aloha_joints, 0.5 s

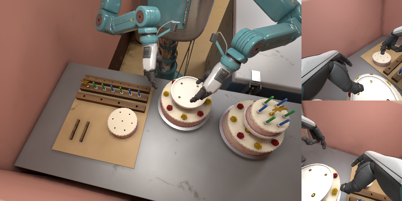R joints 51 3 -52 106 16 -94 76, 477 69 254, 4 41 -91, 100 -10 0, 44, tips 15 8 125, 15 89 125, 6 44 74. L joints 60 60 -54 113 66 -61 51, 499 214 267, -3 -39 -92, -100 8 0, 46, tips 16 -6 124, 15 -89 126, 6 -44 74. Torso joints 409. Base. Camera 866 159 842, -43 -14 -89, -30 95 0
[1.051, 1.050, -0.942, 1.972, 1.159, -1.059, 0.898, 0.48, 0.016, -0.006, 0.124, 0.015, -0.089, 0.126, 0.006, -0.044, 0.074, 0.886, 0.060, -0.914, 1.851, 0.287, -1.641, 1.320, 0.46, 0.015, 0.008, 0.125, 0.015, 0.089, 0.125, 0.006, 0.044, 0.074, 0.409, 0.000, 0.000, 0.000]

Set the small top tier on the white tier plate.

[1.104, 0.648, -1.069, 1.741, 0.800, -1.168, 1.137, 0.36, 0.015, -0.012, 0.125, 0.015, -0.082, 0.126, 0.006, -0.044, 0.073, 0.830, 0.260, -0.824, 1.682, 0.438, -1.328, 1.049, 0.38, 0.015, 0.012, 0.125, 0.015, 0.083, 0.126, 0.006, 0.044, 0.072, 0.409, 0.000, 0.000, 0.000]
